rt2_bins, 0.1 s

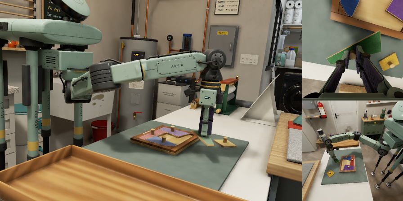R 820 -7 101, 0 -1 -100, -16 99 -1, 15. Base. Camera 1036 -868 360, -44 88 -19, 88 46 7

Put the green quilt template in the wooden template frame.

0 123 131 128 128 128 159 255 128 128 128
